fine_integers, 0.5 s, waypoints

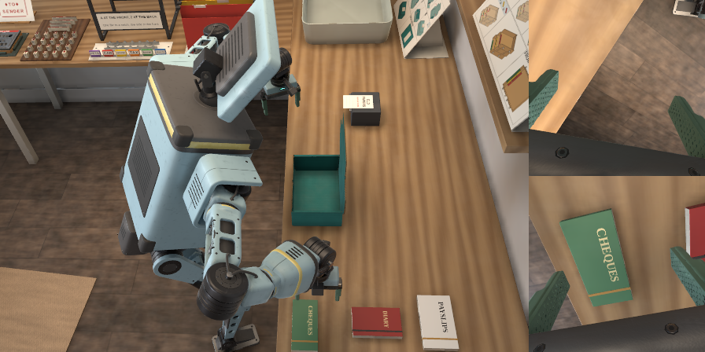R 216 -480 871, -1 -1 -100, 91 -42 0, 101. L 402 237 932, 1 1 -100, -100 7 -1, 110. Base. Camera -111 -1180 2265, 19 64 -75, 93 -36 -7
21603,-48036,87127,26409,16977,-168,10100,40168,23651,93230,-21377,22825,-60,10973,0,0,0

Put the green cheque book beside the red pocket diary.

16821,-50066,82704,26449,17011,-17,10100,40206,23654,93207,-21380,22823,-50,10973,7,0,-1
